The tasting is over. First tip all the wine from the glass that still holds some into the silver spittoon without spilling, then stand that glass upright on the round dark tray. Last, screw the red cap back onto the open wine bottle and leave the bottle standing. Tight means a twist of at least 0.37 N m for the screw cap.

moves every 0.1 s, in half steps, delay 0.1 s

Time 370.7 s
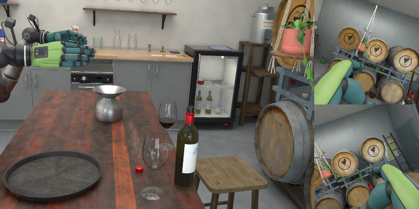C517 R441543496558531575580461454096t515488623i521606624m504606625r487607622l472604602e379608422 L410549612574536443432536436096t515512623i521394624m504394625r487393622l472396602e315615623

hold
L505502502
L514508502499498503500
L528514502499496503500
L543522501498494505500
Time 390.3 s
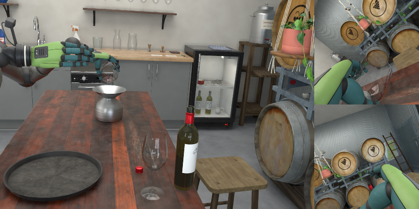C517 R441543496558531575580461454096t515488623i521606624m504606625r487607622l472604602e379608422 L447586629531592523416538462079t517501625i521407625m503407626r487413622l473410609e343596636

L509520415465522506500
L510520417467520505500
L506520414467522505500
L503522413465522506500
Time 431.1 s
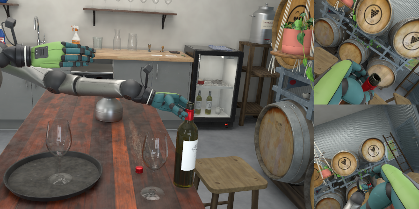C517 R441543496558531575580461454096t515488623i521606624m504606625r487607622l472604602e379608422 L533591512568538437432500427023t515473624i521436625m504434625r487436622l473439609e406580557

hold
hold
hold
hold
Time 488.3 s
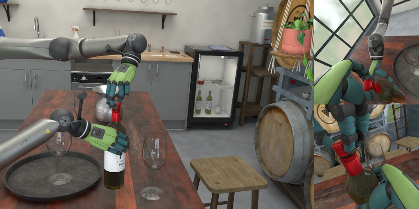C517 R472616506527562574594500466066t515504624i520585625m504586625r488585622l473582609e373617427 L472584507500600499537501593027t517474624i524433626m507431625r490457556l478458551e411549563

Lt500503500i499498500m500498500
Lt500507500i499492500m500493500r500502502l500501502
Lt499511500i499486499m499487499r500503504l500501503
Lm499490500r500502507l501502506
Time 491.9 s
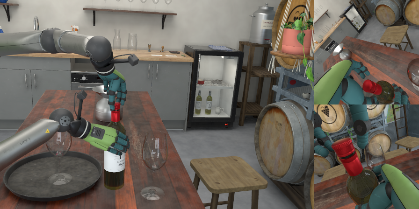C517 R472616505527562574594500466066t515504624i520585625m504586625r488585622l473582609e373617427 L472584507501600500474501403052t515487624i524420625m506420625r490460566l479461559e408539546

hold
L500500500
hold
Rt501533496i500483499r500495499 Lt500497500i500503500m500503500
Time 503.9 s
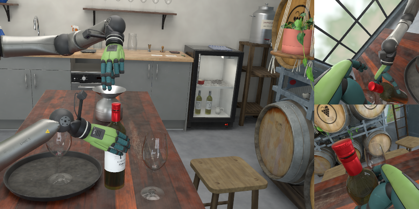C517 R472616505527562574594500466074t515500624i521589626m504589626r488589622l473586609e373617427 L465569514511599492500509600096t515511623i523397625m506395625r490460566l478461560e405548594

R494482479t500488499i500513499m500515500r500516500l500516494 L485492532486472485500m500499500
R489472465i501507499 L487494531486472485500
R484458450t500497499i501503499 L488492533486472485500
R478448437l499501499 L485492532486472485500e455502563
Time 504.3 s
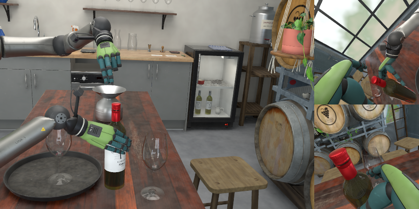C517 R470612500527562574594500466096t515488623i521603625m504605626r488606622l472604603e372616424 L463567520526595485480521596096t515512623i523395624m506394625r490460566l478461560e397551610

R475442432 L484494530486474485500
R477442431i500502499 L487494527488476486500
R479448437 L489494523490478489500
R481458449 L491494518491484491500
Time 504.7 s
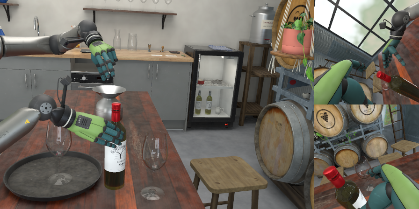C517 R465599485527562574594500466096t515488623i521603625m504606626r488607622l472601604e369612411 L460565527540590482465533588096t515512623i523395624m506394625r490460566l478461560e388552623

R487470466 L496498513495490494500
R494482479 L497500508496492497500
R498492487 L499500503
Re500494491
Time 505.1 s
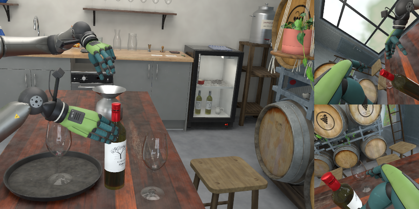C517 R462593478527562574594500466096t515488623i521602626m504606626r488607622l472601604e367608405 L459565529544588482460538583096t515512623i523395624m506394625r490460566l478461560e384552627

hold
hold
hold
hold
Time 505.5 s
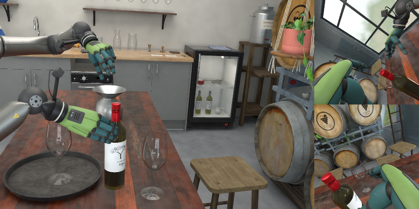C517 R462593478527562574594500466096t515488623i521602626m504606626r488607622l472601604e367607404 L459564529544588482460538583096t515512623i523395624m506394625r490460566l478461560e384552627

hold
hold
hold
hold
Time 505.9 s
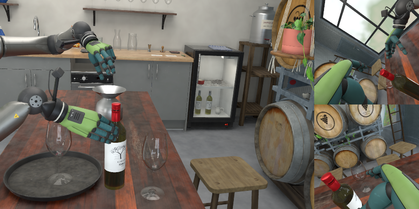C517 R462593478527562574594500466096t515488623i521602626m504606626r488607622l472601604e367607404 L459564529544588482460538583096t515512623i523395624m506394625r490460566l478461560e384552627

hold
hold
hold
hold
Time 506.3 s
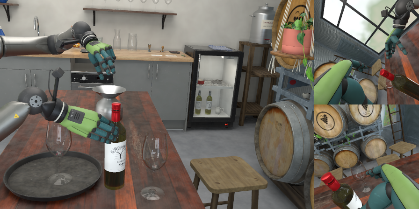C517 R462593478527562574594500466096t515488623i521602626m504606626r488607622l472601604e367607404 L459564529544588482460538583096t515512623i523395624m506394625r490460566l478461560e384552627

hold
hold
hold
hold
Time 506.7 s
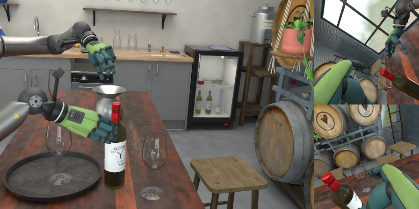C517 R462593478527562574594500466096t515488623i521602626m504606626r488607622l472601604e367607404 L459564529544588482460538583096t515512623i523395624m506394625r490460566l478461560e384552627

hold
hold
hold
hold
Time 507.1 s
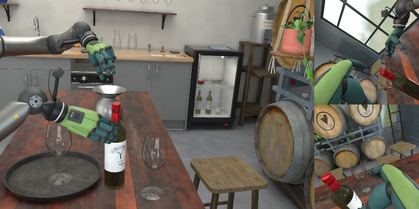C517 R462593478527562574594500466096t515488623i521602626m504606626r488607622l472601604e367607404 L459564529544588482460538583096t515512623i523395624m506394625r490460566l478461560e384552627

done
